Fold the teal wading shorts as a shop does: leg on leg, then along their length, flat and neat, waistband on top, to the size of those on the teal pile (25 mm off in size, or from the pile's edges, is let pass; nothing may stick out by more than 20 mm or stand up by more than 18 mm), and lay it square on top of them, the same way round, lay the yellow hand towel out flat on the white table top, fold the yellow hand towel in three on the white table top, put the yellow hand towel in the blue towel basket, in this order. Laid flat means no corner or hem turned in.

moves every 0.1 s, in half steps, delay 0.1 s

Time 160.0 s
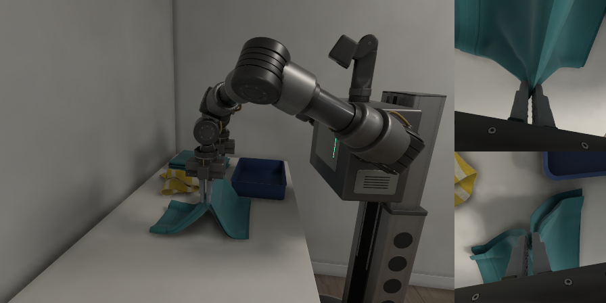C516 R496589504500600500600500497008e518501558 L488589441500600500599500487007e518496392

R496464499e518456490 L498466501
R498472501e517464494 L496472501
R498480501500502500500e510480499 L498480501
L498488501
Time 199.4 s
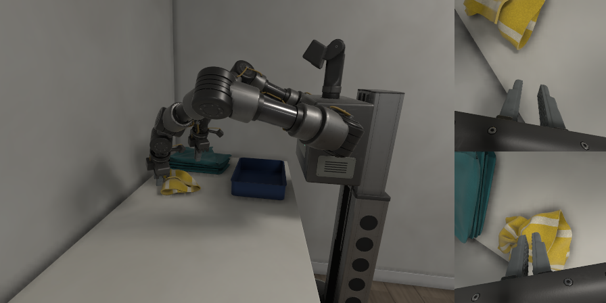C516 R471588538487591539543540419007e515498554 L438597494479586546541550424024e494509422

hold
hold
hold
R500498506499494498540 L501498504499498498524
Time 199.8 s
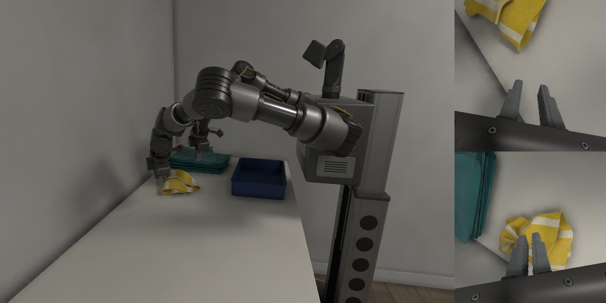C516 R471588539487591539543540419007e515498554 L438597494479587546541550424024e494509423

R498498513499488496540 L503496508501498496500
R495498521496480495540 L504494511499496492500
R490498527495474493539 L505492513500492489500
R489496534495468493500 L505492515500490487500
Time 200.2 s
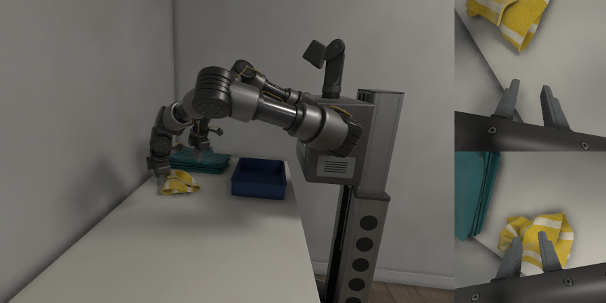C516 R470588541486592537549539422031e515497557 L438597496481587545544549424039e494509424

R488496538495464491500 L506490517501490485500
R489496540495462491500 L507490519500490483500
R488496538495462491500 L507490519500488483500
R487496536497462491500 L507492521499488485500
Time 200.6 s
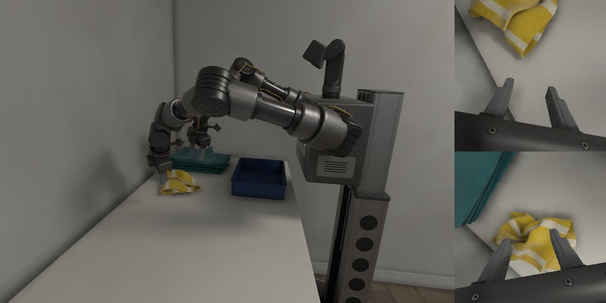C516 R468588548484594530568533435056e516494568 L439595499487589544553544428048e493508428

R487498536497462491500 L507492519499488485500
R487498534497464492500 L505492520499488485500
R486498533497466492500e503502544 L505494520501486485500
R485498531499466492500e501506540 L507494519500486487500
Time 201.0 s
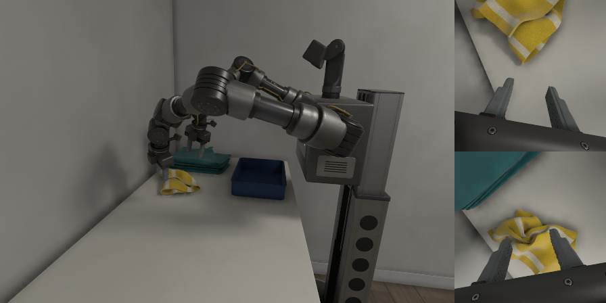C516 R466587554483595524583527451056e517493577 L440593502492590543562539432048e492508432

R485500529500466494500e499512539 L507496519500486487500
R484500527501466496500e498512537 L507496519500486489500
R486500526501468496500e500510530 L505496520500486489500
R485500524502468495500e501506521 L505496520499486490500
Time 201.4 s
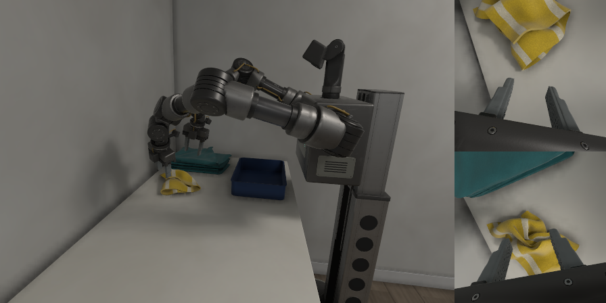C516 R462587561482596519594523475056e517494585 L442592507496590543573532439048e492509436

R484500521502470495500e500508517 L505498520497486492500
R483498517503470497500e496514518 L505498520497484492500
R482500515503470497500 L507500519498482494500
R482502515503470497500 L505500521498482494500
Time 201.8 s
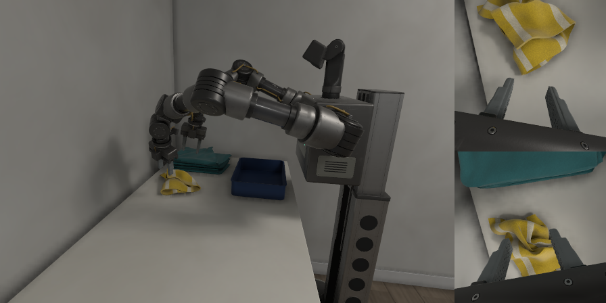C516 R459587565481597517598520496056e517496589 L442592510497591541580527447048e492510440

R482502515504470499500 L505500520498484494500
R482502515506470498500 L505500520497484492500
R482502515506470498500e497514510 L505500520498482494500
R481502513506468498500 L505500521498480494500
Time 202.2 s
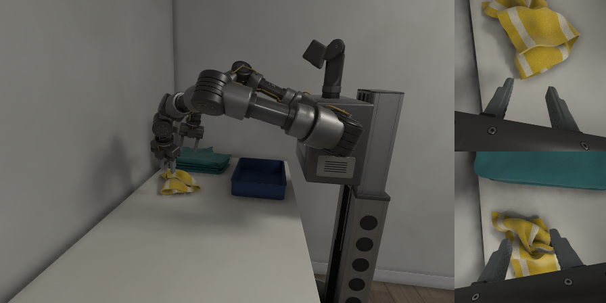C516 R455587568480597515597518517056e516497590 L443592514496592540587522456048e491510443

R482506515506466498500 L505502520498480494500
R481504513506466500500e497510510 L505502521497480492500
R481506513506466500500e496516514 L507502519497480492500
R481506511506466500500e496516512 L505502521500480494500
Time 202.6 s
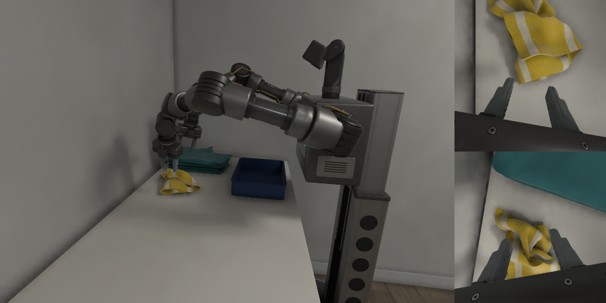C516 R452588571478596515591515539056e516500592 L444592518495593538593518468048e491511447

R479510514506466500500e496518512 L505502520500480494500
R481508511507464502500e496516514 L505504520498478494500
R481508511507464502500e498512511 L505504520498478494500
R480510509510464503500 L505504521498478494500
